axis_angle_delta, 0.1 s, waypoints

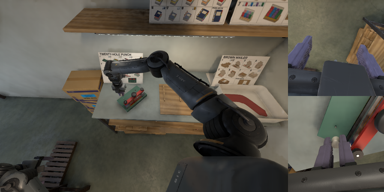R 608 -312 133, -1 0 -100, -90 -43 1, 17. L 604 303 151, 0 0 -100, 58 -82 0, 94. Base. Camera 200 -56 807, 30 -44 -85, -82 -57 0

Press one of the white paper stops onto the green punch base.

right position: 0.0 0.0 -4.4; rotation: -0.22 -0.97 -0.10 0.3; gripper: 0.0
left position: -0.1 0.0 0.1; rotation: -0.86 -0.52 0.00 0.1
base: 0.0 0.0 0.0
